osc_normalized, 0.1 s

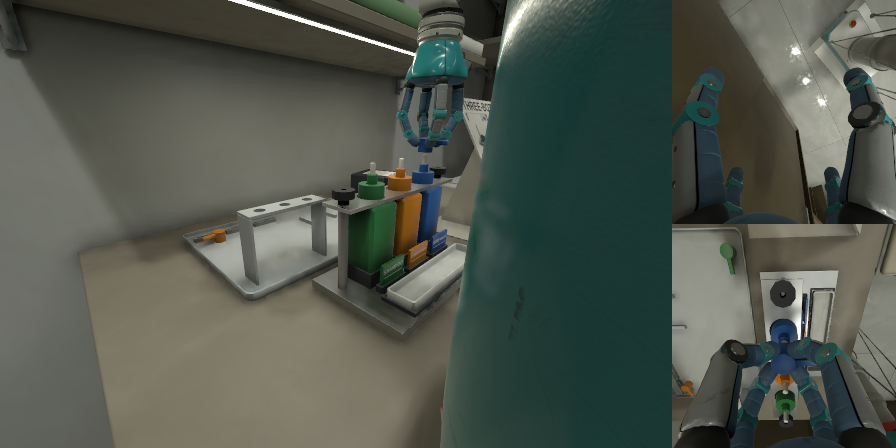R 225 -535 198, 0 2 -100, -48 88 1, 17, tips 0 -14 122, 13 0 123, 0 16 122, -17 0 123. L 358 397 278, 0 0 -100, 0 -100 0, 126, tips 0 73 123, 73 0 123, 0 -73 123, -73 0 123. Base. Head -60 20. Camera 123 -80 222, 47 -81 -35, -86 -51 0

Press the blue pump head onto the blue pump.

[-0.004, -0.002, -0.012, 0.000, 0.000, 0.000, 0.96, 0.000, 0.000, 0.000, 0.000, 0.000, 0.000, 0.000, 0.000, 0.000, 0.000, 0.000, 0.000, 0.000, 0.000, 0.000, 0.000, 0.000, 0.000, -1.00, 0.000, 0.000, 0.000, 0.000, 0.000, 0.000, 0.000, 0.000, 0.000, 0.000, 0.000, 0.000, 0.000, 0.000, 0.000, 0.000, 0.000]
